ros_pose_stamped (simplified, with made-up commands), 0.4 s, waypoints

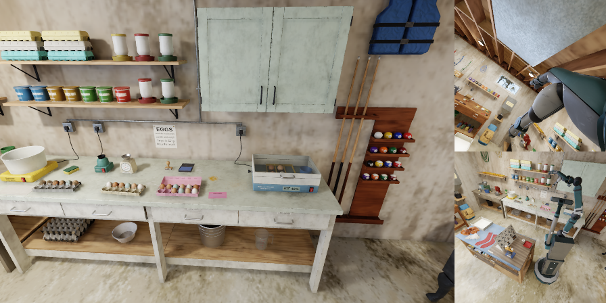R 134 280 1123, 21 81 -54, 24 49 84, 96, tips 15 -12 123, 21 106 124, 4 106 125. Base. Head -15 24. Camera 29 149 972, 88 -23 -41, -26 -97 0
pose: {position: {x: 0.1337, y: 0.2799, z: 1.1228}, orientation: {x: 0.160, y: 0.863, z: 0.478, w: 0.036}}
gripper: {position: 0.0960}
thumb: {thumb_x: 0.0150, thumb_y: -0.0120, thumb_z: 0.1231}
index: {index_x: 0.0212, index_y: 0.1056, index_z: 0.1243}
middle: {middle_x: 0.0040, middle_y: 0.1063, middle_z: 0.1253}
base: {forward: 0.0000, left: 0.0000, turn_left: 0.000}
head: {pan: -0.261, tilt: 0.427}

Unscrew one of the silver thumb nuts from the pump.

pose: {position: {x: 0.1340, y: 0.2796, z: 1.1228}, orientation: {x: 0.161, y: 0.863, z: 0.478, w: 0.036}}
base: {forward: -0.0001, left: 0.0000, turn_left: 0.228}
